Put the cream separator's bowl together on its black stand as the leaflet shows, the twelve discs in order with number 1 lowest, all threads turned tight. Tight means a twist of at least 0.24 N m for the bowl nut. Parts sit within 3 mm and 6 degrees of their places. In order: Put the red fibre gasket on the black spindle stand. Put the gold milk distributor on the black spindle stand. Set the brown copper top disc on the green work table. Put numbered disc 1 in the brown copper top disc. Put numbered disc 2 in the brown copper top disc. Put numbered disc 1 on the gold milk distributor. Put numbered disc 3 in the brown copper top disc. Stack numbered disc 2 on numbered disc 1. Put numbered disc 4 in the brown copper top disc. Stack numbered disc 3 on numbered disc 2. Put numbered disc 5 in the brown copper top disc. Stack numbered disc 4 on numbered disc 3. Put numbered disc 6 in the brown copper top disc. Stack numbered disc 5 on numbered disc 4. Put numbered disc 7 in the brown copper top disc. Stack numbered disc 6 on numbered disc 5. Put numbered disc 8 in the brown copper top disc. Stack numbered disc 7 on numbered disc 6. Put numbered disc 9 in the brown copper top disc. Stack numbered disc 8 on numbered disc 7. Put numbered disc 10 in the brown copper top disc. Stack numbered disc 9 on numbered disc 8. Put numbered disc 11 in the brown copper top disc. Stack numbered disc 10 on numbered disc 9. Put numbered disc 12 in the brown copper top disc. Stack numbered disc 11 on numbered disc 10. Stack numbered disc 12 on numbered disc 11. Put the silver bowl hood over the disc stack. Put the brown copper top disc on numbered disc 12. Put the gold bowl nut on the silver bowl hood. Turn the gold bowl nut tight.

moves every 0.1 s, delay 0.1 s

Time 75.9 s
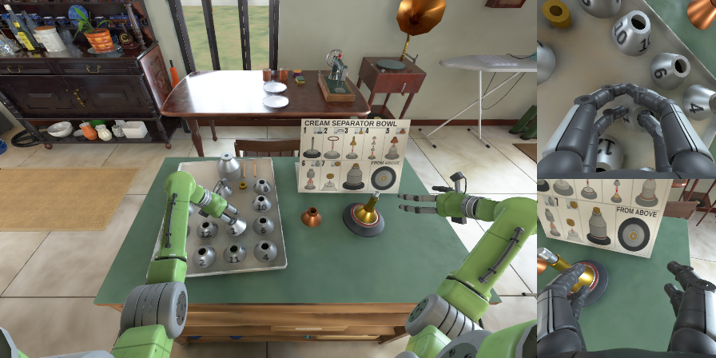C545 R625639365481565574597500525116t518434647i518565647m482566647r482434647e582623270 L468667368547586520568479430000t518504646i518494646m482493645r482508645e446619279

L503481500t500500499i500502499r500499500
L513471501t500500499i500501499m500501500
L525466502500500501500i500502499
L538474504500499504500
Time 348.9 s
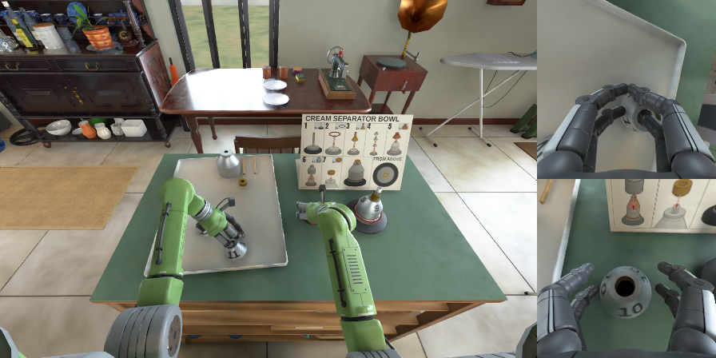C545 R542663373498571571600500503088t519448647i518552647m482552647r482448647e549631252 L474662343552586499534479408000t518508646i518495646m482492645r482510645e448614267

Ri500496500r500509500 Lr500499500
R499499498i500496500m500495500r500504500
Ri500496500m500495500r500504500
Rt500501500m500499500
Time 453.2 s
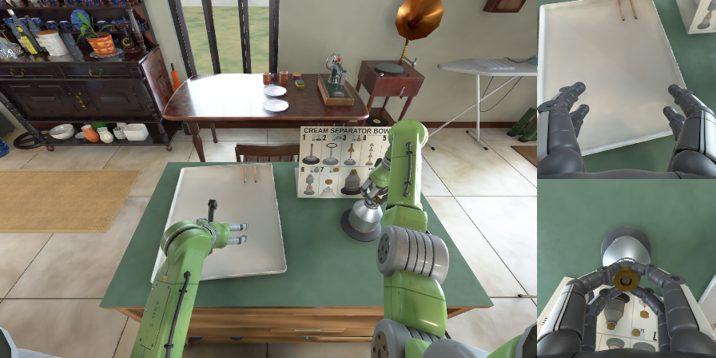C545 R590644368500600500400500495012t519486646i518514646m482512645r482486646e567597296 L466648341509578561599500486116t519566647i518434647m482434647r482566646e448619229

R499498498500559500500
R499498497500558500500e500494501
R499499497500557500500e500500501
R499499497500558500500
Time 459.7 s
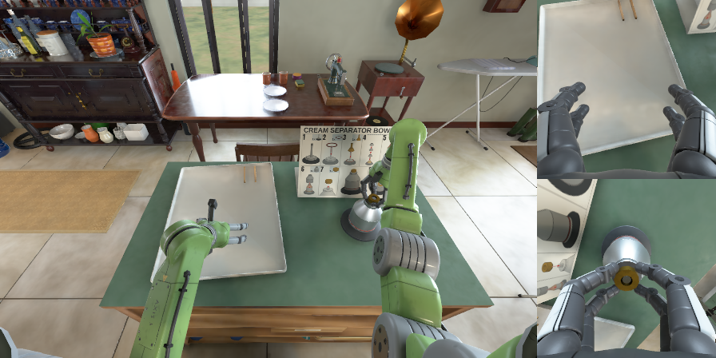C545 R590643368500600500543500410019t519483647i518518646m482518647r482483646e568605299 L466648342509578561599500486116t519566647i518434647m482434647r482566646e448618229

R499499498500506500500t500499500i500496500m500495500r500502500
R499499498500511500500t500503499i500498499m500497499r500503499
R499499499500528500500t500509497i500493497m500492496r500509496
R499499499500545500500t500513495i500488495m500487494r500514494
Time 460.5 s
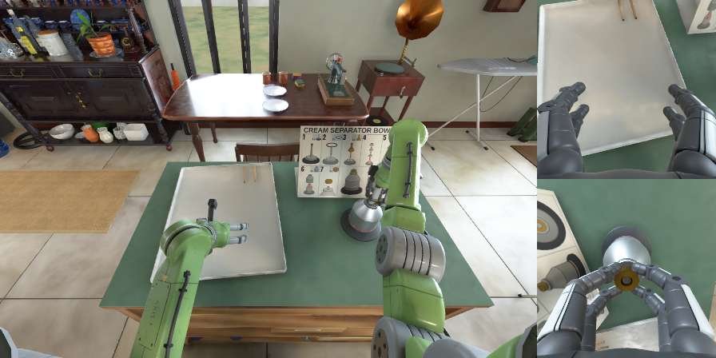C545 R590644368500600500458500409012t519486646i518515646m482514646r482486646e567600297 L466648342509578561599500486116t519566647i518434647m482434647r482566646e448618229

R499498498500555500500
R499498498500556500500
R499498498500556500500t500512495
R499498498501555500500
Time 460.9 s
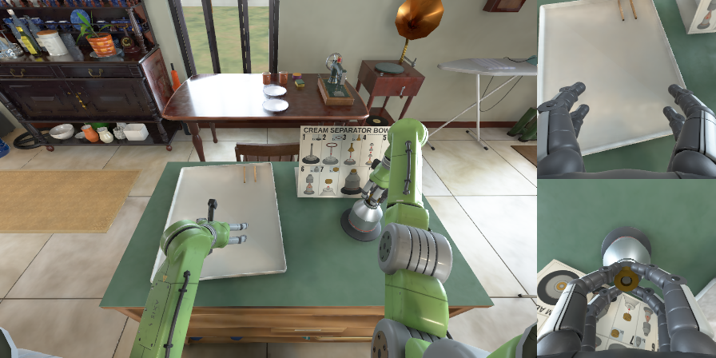C545 R590644368500600500406500466012t519486647i518514646m482513646r482486646e567595296 L466648342509578561599500486116t519566647i518434647m482434647r482566646e448618229

R499498498500555500500e500495499
R499498498500555500500e500499501
R499498498500556500500e500501501
R499498498500555500500e500499501
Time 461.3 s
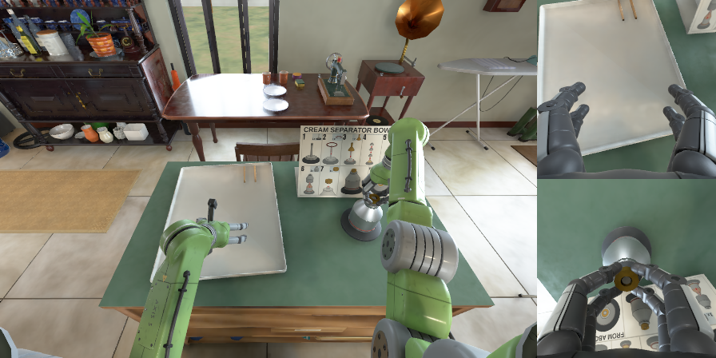C545 R590643368500600500414500552011t519487646i518514646m482513646r482487646e566593295 L466647341509578561599500486116t519566647i518434647m482434647r482566646e448618229

R499498498500555500500e500499501
R498498498500555500500e500501501
R498498498500556500500e500501500
R498498499500556500500e500500500
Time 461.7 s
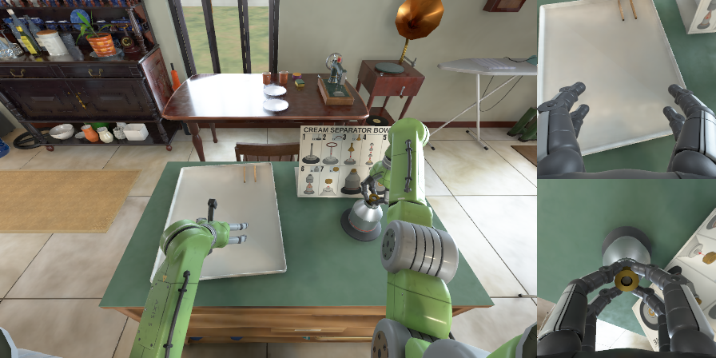C545 R590643368500600500466500594011t519487646i518515646m482514646r482487646e566593296 L466647342509578561599500486116t519566647i518434647m482434647r482566646e448618229

R498498499500556500500e500500500
R498498499500553499500e500500500
R499498499500540499500
R499498499500525500500e500500501 Le500499501
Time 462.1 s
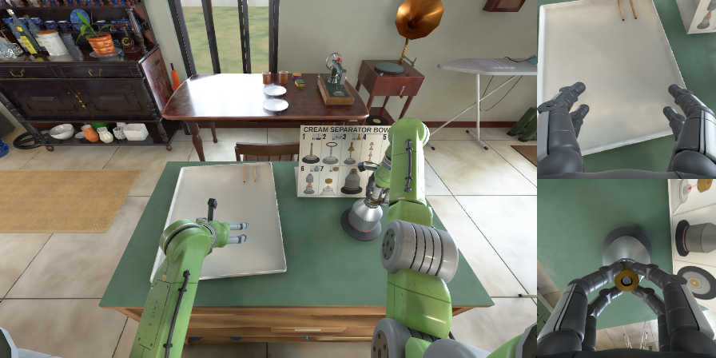C545 R590643368500600500541500591011t519487646i518515646m482514646r482487646e566593296 L466647342509578561599500486116t519566647i518434647m482434647r482566646e448618229

R499498499501512500500t499509496i501488495m501488495r501511496
Rt499510495i501487494m501486494r501513495
R499498499500501500500i501486494m501485494r501513495
Rt499511495i501486494m501485494
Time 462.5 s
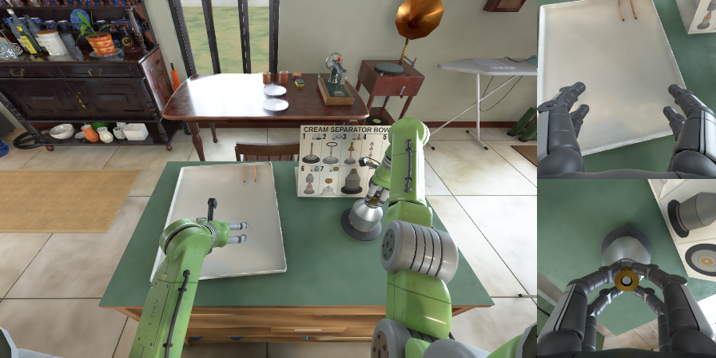C545 R590643368500600500554500584011t519487646i518514646m482514646r482487646e566593296 L466647342509578561599500486116t519566647i518434647m482434647r482566646e448618229

Rm501485494r501513495
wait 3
R498497499
hold
hold
R498497499500520500500e500499500
R498497499500540500500e500498500
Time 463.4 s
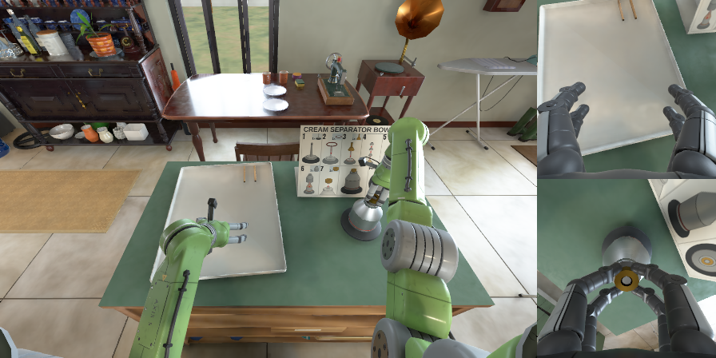C545 R590643368500600500556500583011t519487646i518514646m482514646r482487646e566593296 L465647342509578561599500486116t519566647i518434647m482434647r482566646e448618229

R498497499500550500500e500500500
R499497499501549499500
R499497499500538499500i501487495m501484494r501512495
R499497499500525500500i500488495m500485493r500513494
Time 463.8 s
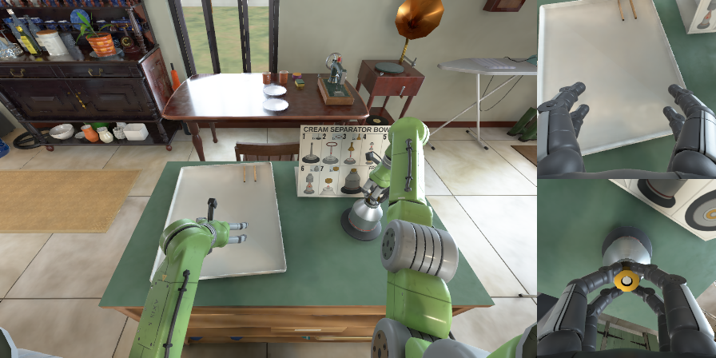C545 R590643368500600500595500531009t519487646i518513645m482514646r482488646e566592296 L465647342509578561599500486116t519566647i518434647m482434647r482566646e448617229

R499498499500513500500
hold
hold
R499497499501500500500t500507497i500491496m500488495r500510496
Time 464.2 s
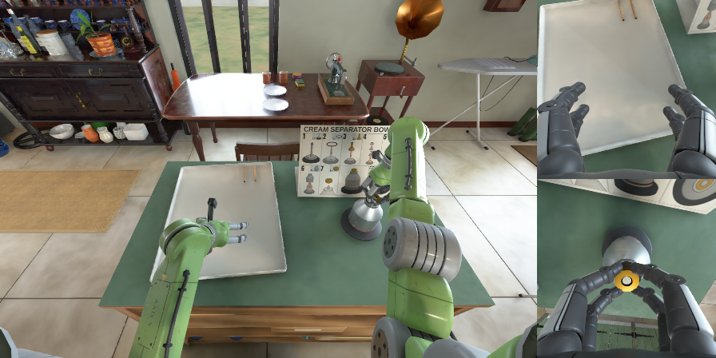C545 R590643368500600499599500517009t519488646i518513645m482514646r482489645e566591296 L466647342509578561599500486116t519566647i518434647m482434647r482566646e448617229

R499497499501499500500t500502499i500497499m500496499r500503499
R499497499500498500500t500499500i500501500m500501500r500499500
R499496499500498500500t500499500i500501500m500501500r500499500
R499490499501499499500t500498500i500502500m500502500r500498500
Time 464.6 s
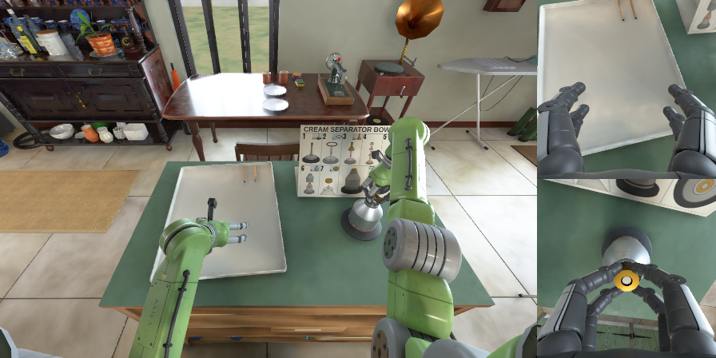C545 R590643368500600500598500520012t520486646i518514646m482515646r482487646e566591296 L466647342509578561599500486116t519566647i518434647m482434647r482566646e448617229

R500482498502500499500t500498500i500502500m500502500r500498500
R508476497504500499500t499494500i500505500m500505500r500495500
R519476494505500499500t499488501i500511501m500511500r500488500
R529477493506500498500t499484500i500516500m500515500r500484500
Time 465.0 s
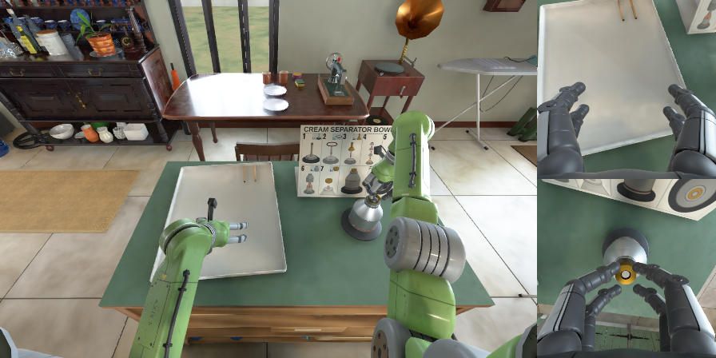C545 R593636368501600504598498521021t519482646i518518646m482519647r482482646e568588294 L466647342509578561599500486116t519566647i518434647m482434647r482566646e449617229

R535479493506500498500t500488500i500512500r500487500
R530484494505500498500
R521488496504500498500i500503500
R510493497
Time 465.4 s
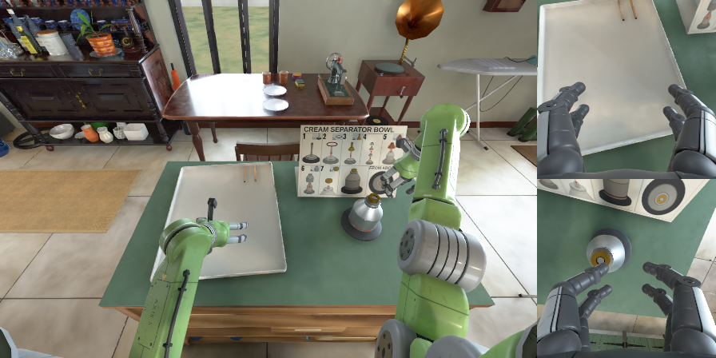C545 R605628366504599512598494521048t519468646i518532646m482532647r482468646e572587291 L465647342509578561599500486116t519566647i518434647m482434647r482566646e448618229

hold
hold
hold
hold
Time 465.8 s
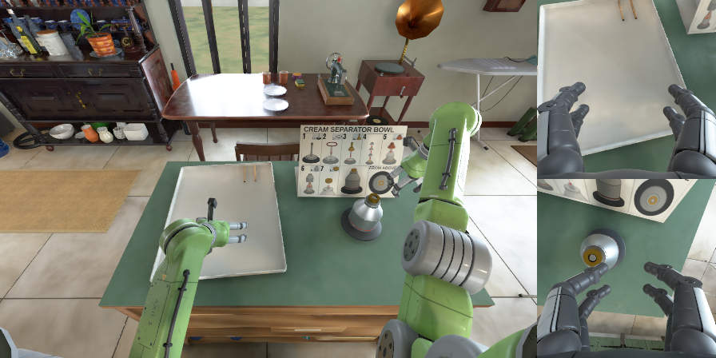C545 R607627366505599513598493521049t519467646i518532646m482533647r482467646e572587291 L466647342509578561599500486116t519566647i518434647m482434647r482566646e448617229

hold
hold
R499500499
hold
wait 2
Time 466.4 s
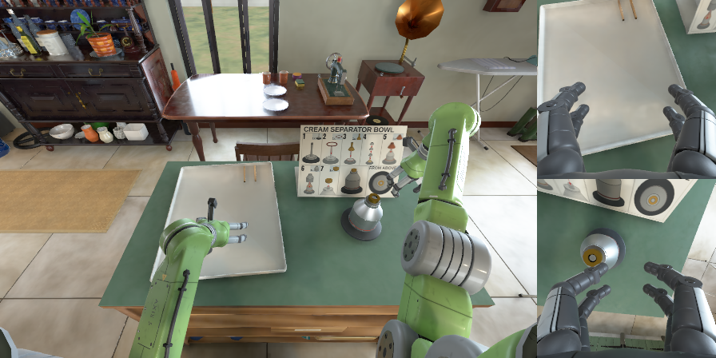C545 R607627366505599513598493521049t519467646i518532646m482533647r482467646e572587291 L466647342509578561599500486116t519566647i518434647m482434647r482566646e448617229

hold
hold
hold
hold
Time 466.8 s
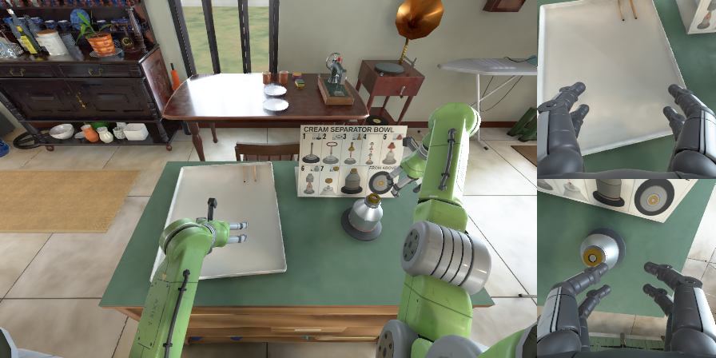C545 R607627366505599513598493521049t519467646i518532646m482533647r482467646e572587291 L466647342509578561599500486116t519566647i518434647m482434647r482566646e448617229

hold
hold
hold
hold
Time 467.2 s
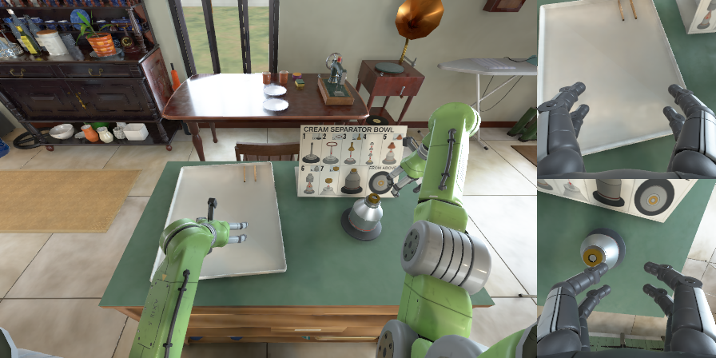C545 R607627366505599513598493521049t519467646i518532646m482533647r482467646e572587291 L466647342509578561599500486116t519566647i518434647m482434647r482566646e448617229

done
